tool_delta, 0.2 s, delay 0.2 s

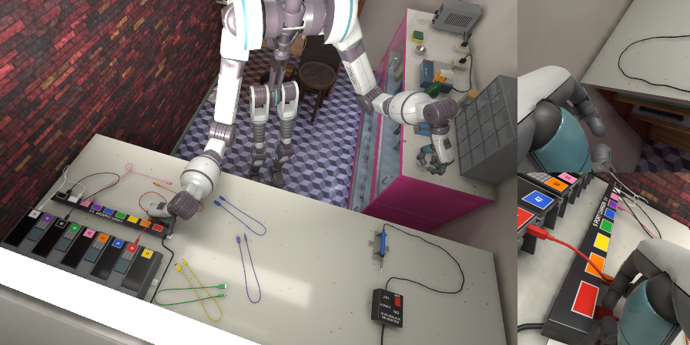R -362 1087 371, -8 99 -8, -91 -4 40, 1, tips 22 43 133, 27 74 136, 9 55 79. L 758 900 569, 1 100 0, -54 1 84, 2, tips 24 -42 133, 27 -75 135, 9 -54 93. Base. Camera 1102, 4 86 50, 100 -5 0

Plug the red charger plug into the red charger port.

R508498502500500500499t505521488i505477485m500500500 L501499501500500500501t500500500i499500499m500500501 B500500500
